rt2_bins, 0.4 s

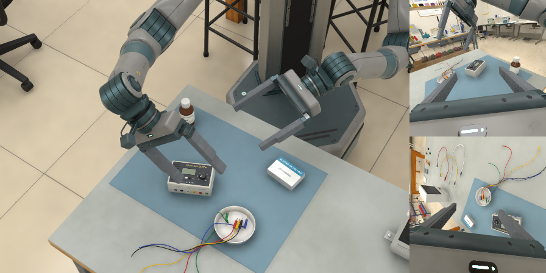R 754 -510 171, 38 52 -76, -37 -67 -64, 128. L 613 -353 121, 24 -92 -31, -97 -26 0, 128. Camera 1449 -576 1254, -59 7 -81, 19 98 -5

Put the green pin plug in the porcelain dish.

1 128 128 128 128 128 128 0 128 128 128 128 128 128 0
